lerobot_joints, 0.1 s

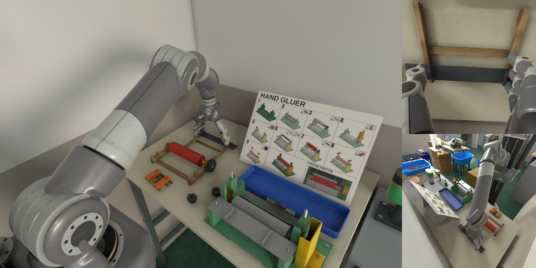R joints -3 65 24 60 -45 70 -77, 750 190 892, 0 0 -100, 9 100 0, 149, tips 0 -86 178, 30 78 181, 0 86 178, -30 86 178. Torso joints 817. Base. Camera 16 -368 1518, 64 54 -55, 59 -80 -10
{"j1.pos": -3.3, "j2.pos": 64.8, "j3.pos": 24.3, "j4.pos": 59.9, "j5.pos": -44.7, "j6.pos": 70.4, "j7.pos": -76.6, "grip.pos": 98, "thumb_x.pos": 0.0, "thumb_y.pos": -85.5, "thumb_z.pos": 177.5, "index_x.pos": 30.3, "index_y.pos": 77.7, "index_z.pos": 180.9, "middle_x.pos": 0.0, "middle_y.pos": 86.4, "middle_z.pos": 178.1, "ring_x.pos": -30.3, "ring_y.pos": 86.2, "ring_z.pos": 178.2, "t1.pos": 817.3, "forward.pos": 0.0, "left.pos": 0.0, "turn_left.pos": 0.0}

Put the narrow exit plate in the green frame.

{"j1.pos": -2.1, "j2.pos": 61.3, "j3.pos": 25.6, "j4.pos": 62.4, "j5.pos": -45.1, "j6.pos": 70.4, "j7.pos": -70.5, "grip.pos": 88, "thumb_x.pos": 0.0, "thumb_y.pos": -70.5, "thumb_z.pos": 180.5, "index_x.pos": 30.3, "index_y.pos": 76.8, "index_z.pos": 181.4, "middle_x.pos": 0.0, "middle_y.pos": 75.0, "middle_z.pos": 181.2, "ring_x.pos": -30.3, "ring_y.pos": 75.1, "ring_z.pos": 181.3, "t1.pos": 817.6, "forward.pos": 0.0, "left.pos": 0.0, "turn_left.pos": 0.0}
